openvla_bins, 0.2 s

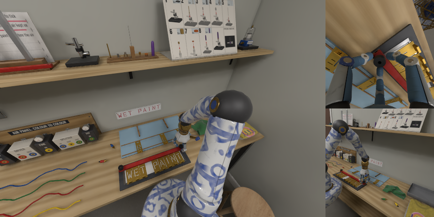R 126 257 764, 0 79 61, -73 42 -54, 37, tips 0 -26 147, 23 13 146, -23 14 147. Base. Camera 1577, 0 -78 -62

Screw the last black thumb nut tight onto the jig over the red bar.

128 128 128 128 64 78 56 128 131 128 126 127 128 130 126 128 128 128 128
